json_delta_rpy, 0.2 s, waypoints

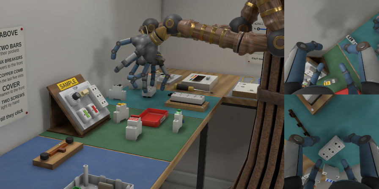R 505 200 47, 0 0 -100, 88 47 0, 109, tips 0 -64 179, 64 0 179, 0 65 179, -64 0 179. L 462 420 182, 67 31 -67, 43 -90 1, 88, tips 0 54 179, 54 0 179, 0 -54 179, -54 0 179. Camera -685 1543 526, 65 -71 -28, -73 -68 3

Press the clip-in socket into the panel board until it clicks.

{"right": {"position": {"x": 0.4, "y": 0.0, "z": -5.9}, "thumb": {"thumb_x": 0.0, "thumb_y": -0.5, "thumb_z": 0.2}, "index": {"index_x": 0.6, "index_y": 0.0, "index_z": 0.6}, "middle": {"middle_x": 0.0, "middle_y": 0.0, "middle_z": 0.6}, "ring": {"ring_x": -0.6, "ring_y": 0.0, "ring_z": 0.6}}, "left": {"position": {"x": -0.2, "y": 0.2, "z": 0.0}, "thumb": {"thumb_x": 0.0, "thumb_y": -0.4, "thumb_z": -0.1}, "index": {"index_x": 0.6, "index_y": 0.0, "index_z": -0.1}, "middle": {"middle_x": 0.0, "middle_y": -0.1, "middle_z": -0.1}, "ring": {"ring_x": -0.1, "ring_y": 0.0, "ring_z": -0.1}}}
